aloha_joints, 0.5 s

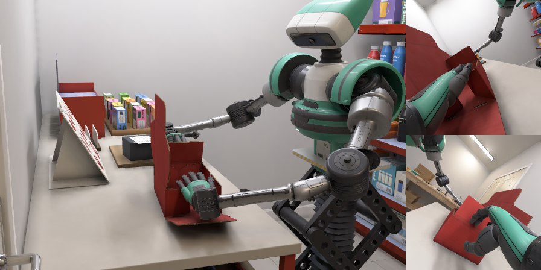R joints 32 52 -36 85 145 -68 -94, 461 -156 964, 7 75 -66, 5 66 75, 47, tips 15 15 124, 24 76 125, 6 78 125, -10 40 66, -21 39 60. L joints 50 41 -59 70 137 -72 -88, 462 87 895, -18 -59 -79, -1 80 -60, 28, tips 52 -105 74, 27 -143 97, 4 -153 102, -18 -145 97, -40 -122 85. Torso joints 295. Base. Camera 839 1270 1379, -29 -93 -22, -95 30 1
[0.872, 0.707, -1.030, 1.229, 2.393, -1.261, -1.536, 0.29, 0.052, -0.105, 0.074, 0.027, -0.143, 0.097, 0.004, -0.153, 0.102, -0.018, -0.145, 0.097, -0.040, -0.122, 0.085, 0.561, 0.911, -0.634, 1.481, 2.527, -1.190, -1.640, 0.48, 0.015, 0.015, 0.124, 0.024, 0.076, 0.125, 0.006, 0.078, 0.125, -0.010, 0.040, 0.066, -0.021, 0.039, 0.060, 0.295, 0.000, 0.000, 0.000]

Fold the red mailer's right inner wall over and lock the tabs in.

[0.869, 0.683, -1.041, 1.179, 2.393, -1.281, -1.536, 0.31, 0.050, -0.103, 0.078, 0.027, -0.143, 0.097, 0.004, -0.153, 0.102, -0.018, -0.145, 0.098, -0.040, -0.120, 0.089, 0.573, 0.878, -0.659, 1.473, 2.493, -1.168, -1.632, 0.55, 0.015, 0.015, 0.124, 0.024, 0.085, 0.126, 0.006, 0.081, 0.126, -0.010, 0.040, 0.067, -0.021, 0.039, 0.060, 0.295, 0.000, 0.000, -0.001]
